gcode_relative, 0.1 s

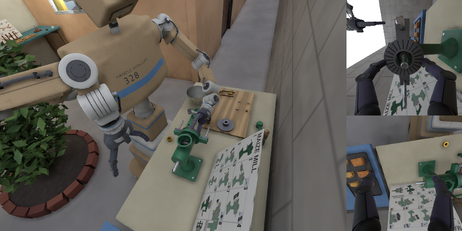R 329 -319 299, 0 0 -100, 0 100 0, 126, tips 0 -74 146, 0 74 147. L 403 -63 164, 13 -99 1, 0 -1 -100, 80, tips 0 48 146, 0 -49 146. Base. Camera 656 -426 754, -48 50 -72, 81 58 -14

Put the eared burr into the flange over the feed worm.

T2 G91 G1 X0.0 Y0.0 Z0.0 A0.0 B0.0 C0.0 S61.6
T2 M100 (thumb) 0.0 23.0 3.0
T2 M100 (index) 0.0 -35.0 6.0
